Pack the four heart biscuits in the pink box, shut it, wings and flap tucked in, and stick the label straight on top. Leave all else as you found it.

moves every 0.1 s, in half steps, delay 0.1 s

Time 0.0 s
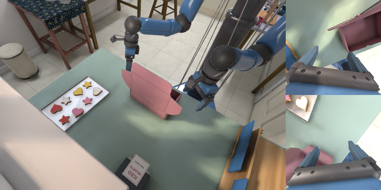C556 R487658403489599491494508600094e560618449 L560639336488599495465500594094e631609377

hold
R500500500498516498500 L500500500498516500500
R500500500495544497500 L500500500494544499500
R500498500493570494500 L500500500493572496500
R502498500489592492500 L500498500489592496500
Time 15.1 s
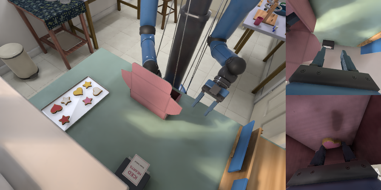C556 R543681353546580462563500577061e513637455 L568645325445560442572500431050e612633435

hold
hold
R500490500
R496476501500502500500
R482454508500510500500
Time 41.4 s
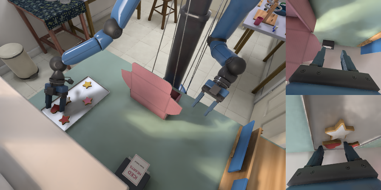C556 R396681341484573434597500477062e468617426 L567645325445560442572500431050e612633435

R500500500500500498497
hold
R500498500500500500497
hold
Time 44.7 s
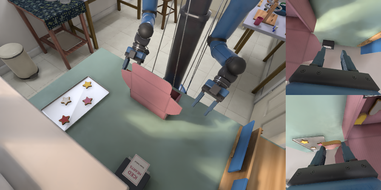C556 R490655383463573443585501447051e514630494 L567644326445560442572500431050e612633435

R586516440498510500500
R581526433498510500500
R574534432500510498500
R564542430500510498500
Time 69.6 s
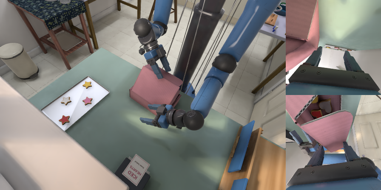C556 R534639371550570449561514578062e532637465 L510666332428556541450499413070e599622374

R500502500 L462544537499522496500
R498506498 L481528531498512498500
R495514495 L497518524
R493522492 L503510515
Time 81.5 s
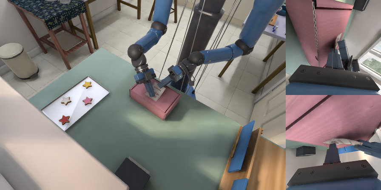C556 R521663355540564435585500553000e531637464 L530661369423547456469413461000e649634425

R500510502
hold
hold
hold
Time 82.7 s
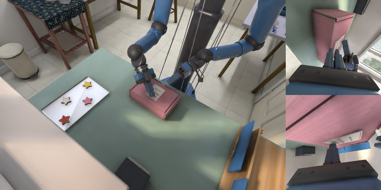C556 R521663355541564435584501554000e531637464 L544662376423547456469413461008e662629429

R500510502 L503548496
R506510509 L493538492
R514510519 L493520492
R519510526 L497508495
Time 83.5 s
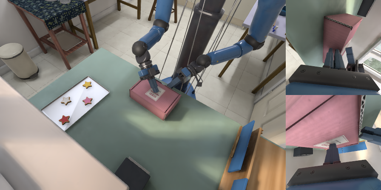C556 R527663362541564434585501553000e535637472 L545671376423547456469413461008e662629430

R524510530
R519510524
R513510517
R506510509
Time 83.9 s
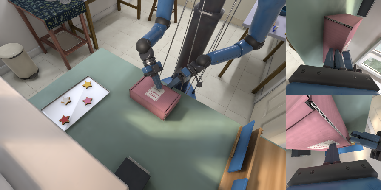C556 R532663368541564434584501554000e538637479 L544671376423547456469413461008e662629430

hold
hold
hold
R498500500 L504500499
R498486502502500500540 L512494501
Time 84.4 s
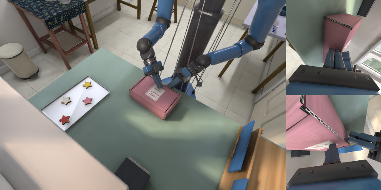C556 R532663369541564435584501554000e538637480 L545671376423547456469413461008e662629430

R492466509502500500540 L527480496
R485452523502500500540 L539464490500500500540
R472444545500500500540 L546450483500500500540
R461444561500500500540 L548440477500500500540
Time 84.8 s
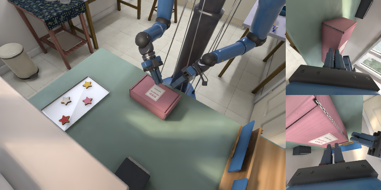C556 R529655372541565435584500554019e539637480 L551665374423547457469414461008e666626435

R456446564500500500534 L552432476500500500540
R459450561 L554432479500500500540
R470464545 L542446484500500502527
R482478527 L529462490
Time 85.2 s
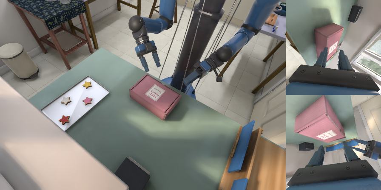C556 R520644386540564435585500553060e543636482 L563651369423547456469414460044e662622452

R492490511 L515480495
hold
R500500500
hold
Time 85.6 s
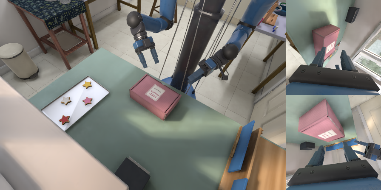C556 R519642389541564435585500553060e543636481 L565647368423547457470413460050e658621458

hold
hold
hold
hold
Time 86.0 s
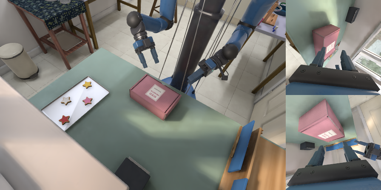C556 R519642389541564435585500553060e543636481 L565647368423547456470413460050e658621458

hold
hold
hold
hold
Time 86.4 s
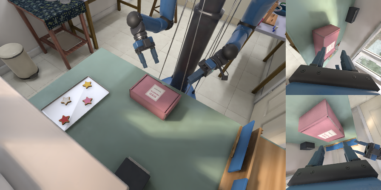C556 R519642389541565435585500553060e543636482 L565647368423547456470413460050e658621458

done
